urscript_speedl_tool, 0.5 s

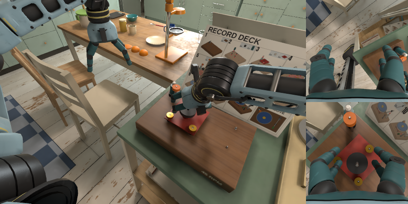R 119 379 356, -6 86 50, 99 0 12, 77, tips 19 -46 131, 19 47 131, -19 46 132, -19 -46 131. L -151 277 459, -1 100 0, 95 1 32, 112, tips 19 66 131, 19 -66 131, -19 -66 131, -19 66 131. Base. Camera 491, 0 72 70, 100 0 0

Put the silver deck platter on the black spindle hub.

speedl(in_tool([0.016, 0.047, -0.065, -0.02, -0.02, 0.03]), a=5) # right
rq_move(79) # right
set_thumb([0.000, 0.000, 0.000]) # right
set_index([0.000, 0.000, 0.000]) # right
set_middle([0.000, 0.000, 0.000]) # right
set_ring([0.000, 0.000, 0.000]) # right
speedl(in_tool([0.000, 0.000, 0.000, 0.00, 0.00, 0.00]), a=5) # left
rq_move(0) # left
set_thumb([0.000, 0.000, 0.000]) # left
set_index([0.000, 0.000, 0.000]) # left
set_middle([0.000, 0.000, 0.000]) # left
set_ring([0.000, 0.000, 0.000]) # left
set_base([0.000, 0.000, 0.000])
